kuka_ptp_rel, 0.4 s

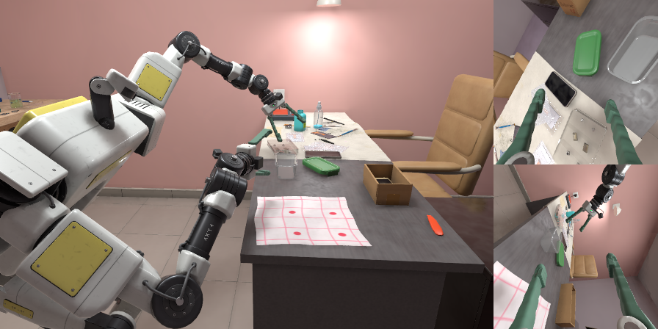R joints 94 2 -46 107 -38 -32 152, 628 225 170, 37 92 -9, 4 8 100, 124. L joints 19 144 -26 85 14 31 -103, 725 655 137, 60 -9 -79, -75 -40 -52, 124. Torso joints 148. Camera 675 -840 517, -10 93 -34, 100 10 -2

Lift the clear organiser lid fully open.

R: PTP_REL {A1 -0.03, A2 0.05, A3 0.03, A4 -0.02, A5 0.01, A6 0.08, A7 -0.01}
L: PTP_REL {A1 16.83, A2 -7.50, A3 -11.24, A4 12.79, A5 -3.44, A6 -17.58, A7 -22.23}
L: GRIP(123.4)
